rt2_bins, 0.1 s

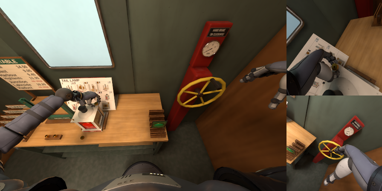R 330 -401 532, 0 0 -100, 100 0 0, 96, tips 15 -12 123, 21 106 124, 4 106 125, -13 107 122, -28 104 102. L 551 324 196, -1 1 -100, -85 53 1, 25, tips 15 -27 124, 24 -67 125, 6 -68 125, -10 -40 63, -21 -39 56. Base. Camera 128 -4 769, 65 -3 -76, -5 -100 0

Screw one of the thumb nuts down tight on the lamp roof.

0 128 128 128 128 128 128 0 128 128 128 128 128 128 128 128 128 128 128 128 128 128 128 129 128 128 128 127 164 207 128 128 128 128 128 128 128 128 128 128 128 128 128 128 128 128 128 128
